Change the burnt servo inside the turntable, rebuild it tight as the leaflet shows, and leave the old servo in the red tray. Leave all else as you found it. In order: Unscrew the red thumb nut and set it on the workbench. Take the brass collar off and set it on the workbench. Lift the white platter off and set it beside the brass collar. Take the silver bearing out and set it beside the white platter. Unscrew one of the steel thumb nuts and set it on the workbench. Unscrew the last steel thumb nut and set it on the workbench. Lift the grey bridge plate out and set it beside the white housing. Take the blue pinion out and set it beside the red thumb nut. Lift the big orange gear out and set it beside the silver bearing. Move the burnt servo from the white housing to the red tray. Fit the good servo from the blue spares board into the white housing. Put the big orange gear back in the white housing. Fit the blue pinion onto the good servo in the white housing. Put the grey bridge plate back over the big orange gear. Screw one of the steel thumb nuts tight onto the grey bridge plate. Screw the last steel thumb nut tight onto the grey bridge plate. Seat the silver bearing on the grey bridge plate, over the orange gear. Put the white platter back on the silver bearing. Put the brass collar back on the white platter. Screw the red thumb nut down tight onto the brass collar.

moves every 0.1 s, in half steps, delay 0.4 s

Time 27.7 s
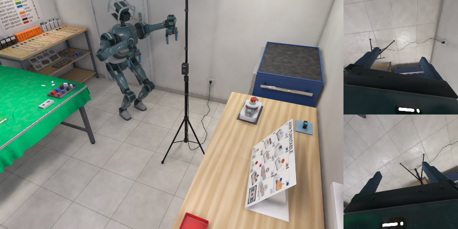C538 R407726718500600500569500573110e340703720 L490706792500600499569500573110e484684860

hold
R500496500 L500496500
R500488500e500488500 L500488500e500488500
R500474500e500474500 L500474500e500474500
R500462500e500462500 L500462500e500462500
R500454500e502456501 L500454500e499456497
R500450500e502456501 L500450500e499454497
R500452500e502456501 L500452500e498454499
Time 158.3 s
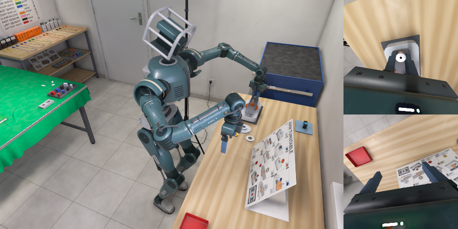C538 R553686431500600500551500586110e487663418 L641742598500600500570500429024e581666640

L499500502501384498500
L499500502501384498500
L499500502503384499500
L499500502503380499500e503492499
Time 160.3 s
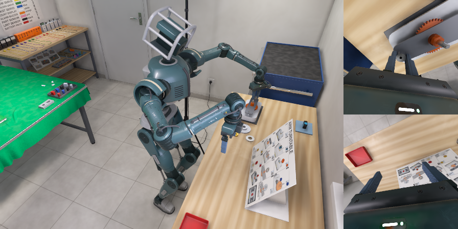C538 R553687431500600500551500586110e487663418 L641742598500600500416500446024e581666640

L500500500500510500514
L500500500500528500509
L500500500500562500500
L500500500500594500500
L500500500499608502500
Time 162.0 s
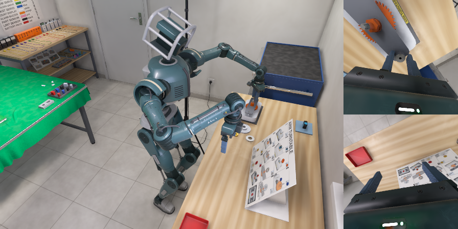C538 R553687431500600500551500586110e487663418 L641742598500600500499500600033e581665640

L500500500500604500500
L500500500500564500500
L500500500500524500500
hold
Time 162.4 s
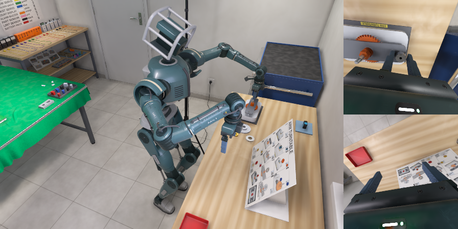C538 R553687431500600500551500586110e487663418 L641742598500600500574500568033e581666640

hold
L500500500500488500481e503492499
L502500501500472500500
L502500501500438500500
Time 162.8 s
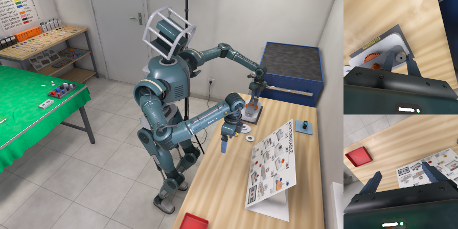C538 R553687431500600500551500586110e487663418 L641742598500600500594500534033e581666640

L500500500500406500500
L500500500500392500500
L500500500501390498500
L500500500501388498500e503496499
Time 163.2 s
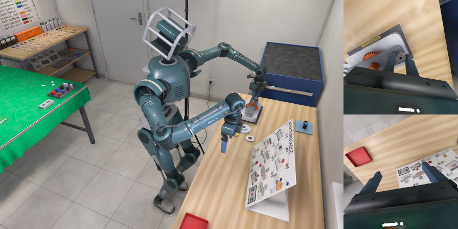C538 R553687431500600500551500586110e487663418 L641742598500600500587500548025e581666640

L500500500501388498500
L500500500503388499500
L500500500503388499500
L500500500503388499500
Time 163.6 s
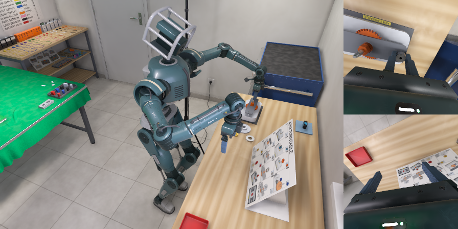C538 R553687431500600500551500586110e487663418 L641742598500600500526500597025e581666640

L499500502503388499500e503494499
L499500502503390499500
L499500502503388499500
L499500502501388498500
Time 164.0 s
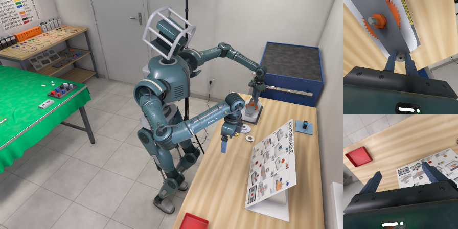C538 R553687431500600500551500586110e487663418 L641742598500600500445500583025e581666640

L499500502500388500500
L499500502500388500500
L499500502503396499500e503494499
L499500502503436499500
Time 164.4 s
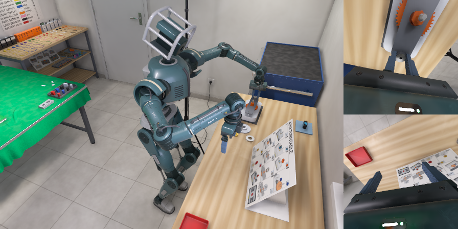C538 R553687431500600500551500586110e487663418 L641742598500600500401500514025e581666640

L499500502500478500500
hold
hold
L499496502
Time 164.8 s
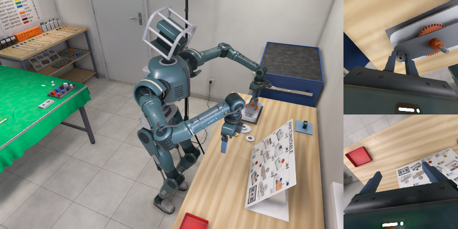C538 R553687431500600500551500586110e487663418 L641742598500600500419500441025e582665639

L499492502
L499492502
hold
hold
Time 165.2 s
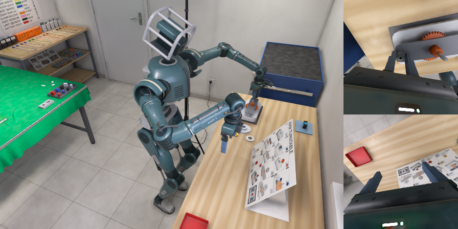C538 R553687431500600500551500586110e487663418 L641741598500600500422500438025e581665640

hold
L501480498
L501458498
L498436499
L497422496500502500500
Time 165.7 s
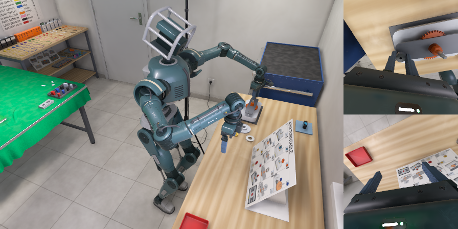C538 R553687431500600500551500586110e487663418 L641740598500600500422500438025e581665640

L490420480499520502500
L479430456501540503500
L465472434502562501500
L458514417500580500500e518496477
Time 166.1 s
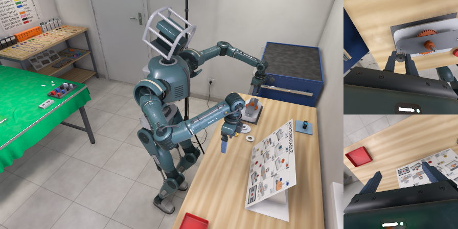C538 R553687431500600500551500586110e487663418 L641728598500600500421500438025e580663642

L453536413499586502500e523498471
L452538410499586502500e525502468
L453540413499584502500e527506462
L455538414497584501500e527504458
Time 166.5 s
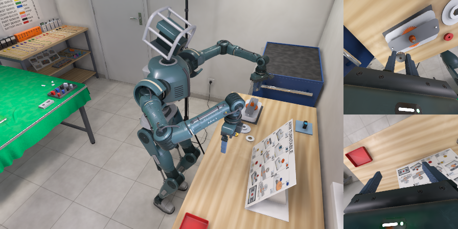C538 R553687431500600500551500586110e487663418 L634721585500600501403500478025e582661639

L452538412497586501500
L453536413499584502500
L452538410499586502500
L455538414500586500500
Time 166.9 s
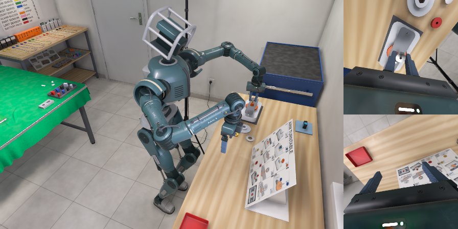C538 R553687431500600500551500586110e487663418 L623729565500600500409500542025e588662630

L454538416498586499500
L454538416499584502500e522512424
L452538410499586502500e519512416
L452538410500586500500e513516413
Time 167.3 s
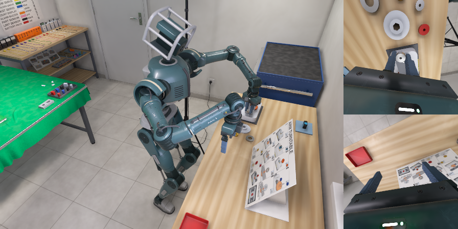C538 R553687431500600500551500586110e487663418 L613738546500600501454499589025e595665616

L453538413498586499500e507520412
L454538416499582502500
L458534422499578502500
L462530428498570499500
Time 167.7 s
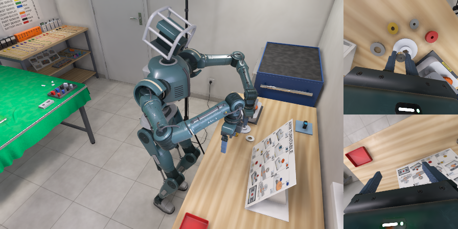C538 R553687431500600500551500586110e487663418 L603746527500600501517499599025e599668598

L470524443498556499500
L477522460500540500500
L489520477500522500500
L495522491
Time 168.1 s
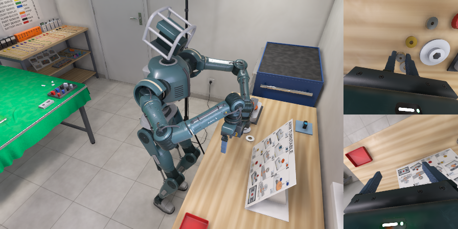C538 R553687431500600500551500586110e487663418 L594754509500600500569500573025e598674580

L500520500
L500516500
L500508500
hold
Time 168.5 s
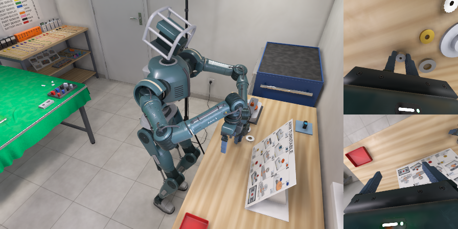C538 R553687431500600500551500586110e487663418 L591759504500600501582500558025e596677573

L500508500499500502500
hold
hold
L500504500500500500540
L500502500500500500540
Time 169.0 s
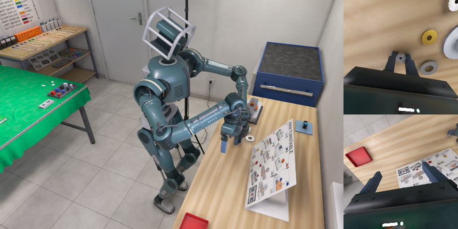C538 R553686431500600500551500586110e487663418 L591760504500600500582500558025e596678573

L500500500500500500539
hold
hold
hold
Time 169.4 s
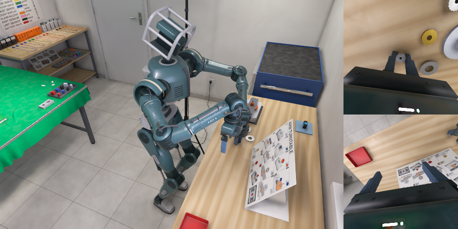C538 R553687431500600500551500586110e487663418 L591760504500600500582500557033e596678573

hold
hold
L501482503e504482502
L505460509500504500500
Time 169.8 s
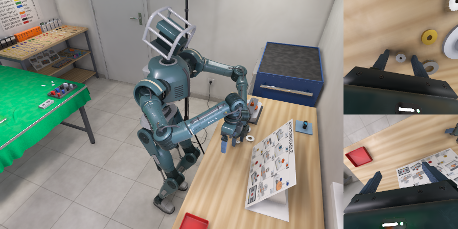C538 R553687431500600500551500586110e487663418 L591760504500600500582500557067e596678574

L516444528500512500500
L528440552500522500500
L540452573500530500500
L547470587502536501500
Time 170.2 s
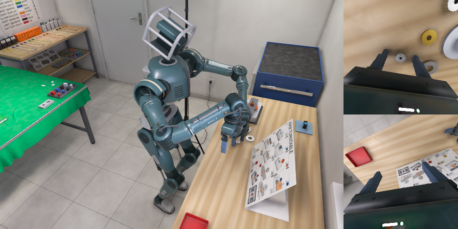C538 R553687431500600500551500586110e487663418 L591757504500600500582500557067e597675575

L548482590501538503500e500478587
L548484592501540503500
L548482592500540500500
L549482595500538500500
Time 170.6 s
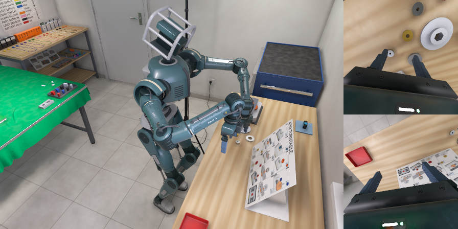C538 R553687431500600500551500586110e487663418 L598746517501600500591500541067e599668591

L549482591500538500500
L550482593502540501500e477486571
L548484592502540501500
L550484593501538498500
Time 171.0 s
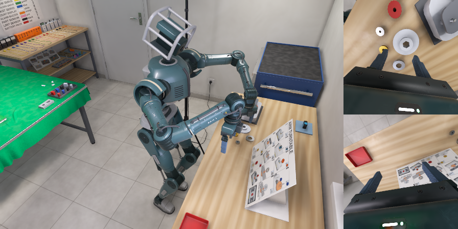C538 R553687431500600500551500586110e487663418 L607743535500600500599500516067e598665606

L549482591501538498500
L548482590502538501500
L540486577502534501500
L533490560500526500500
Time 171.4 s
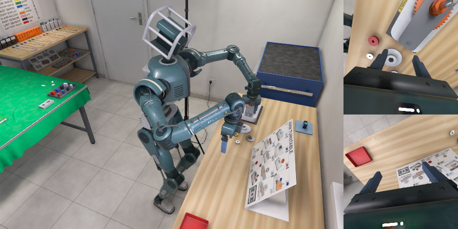C538 R553687431500600500551500586110e487663418 L619739557499600500599500483067e590663626

L520500536500516500500
L507508517
L503510504
hold
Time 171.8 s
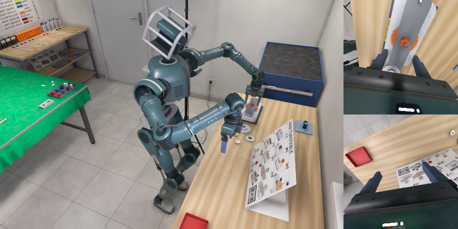C538 R553687431500600500551500586110e487663418 L629735575500600500591500458067e585663635

hold
L500500500500502500500
hold
hold
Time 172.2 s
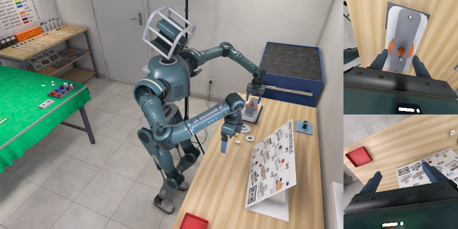C538 R553687431500600500551500586110e487663418 L630736579500600500589500454067e584663636

L500512500
L498522499500502500500
L498530499
L500532500
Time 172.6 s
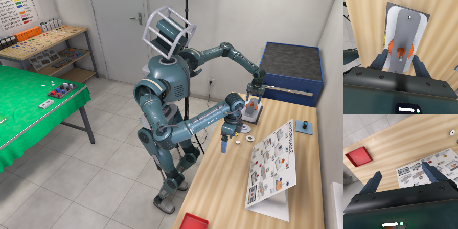C538 R553687431500600500551500586110e487663418 L630736579500600500588500453067e585663636

L500526500
L500516500
L500506500
Le503492499
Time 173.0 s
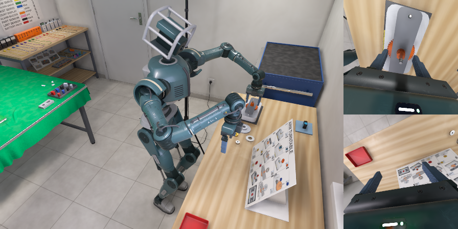C538 R553687431500600500551500586110e487663418 L630742579500600500588500452067e585665635

hold
hold
L500500500
L500500500500500500476
